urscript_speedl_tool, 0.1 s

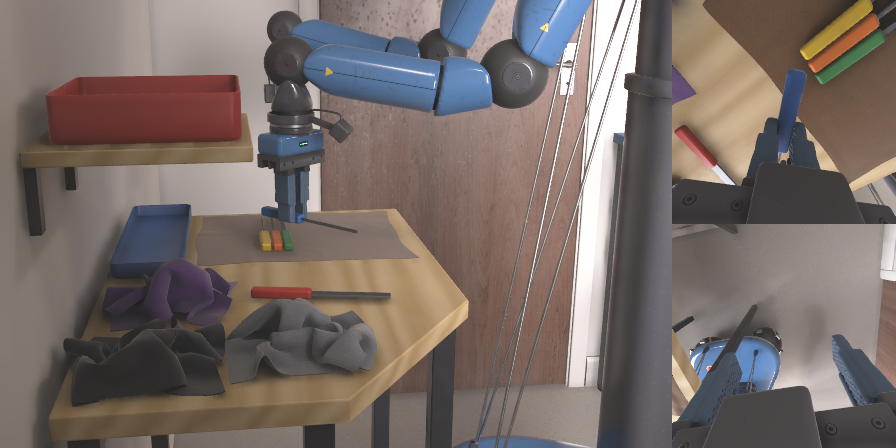R -102 296 1743, 0 100 0, -13 0 99, 94. L -67 321 1236, 0 100 0, 66 0 75, 15. Base. Camera 402, 0 27 96, 100 0 0

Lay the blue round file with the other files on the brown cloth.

speedl(in_tool([0.000, 0.000, 0.000, 0.00, 0.00, 0.00]), a=5) # right
rq_move(0) # right
speedl(in_tool([0.160, 0.081, -0.001, 0.02, -0.02, 0.71]), a=5) # left
rq_move(227) # left
set_base([0.000, 0.000, 0.00])
